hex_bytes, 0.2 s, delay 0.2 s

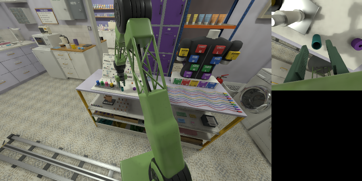R -143 579 755, 0 100 0, 84 0 54, 42. Base. Head -16 40. Camera 1495, 0 64 77, 100 0 0

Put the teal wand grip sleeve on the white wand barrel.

7FD7F58A380080080097F800800800800800
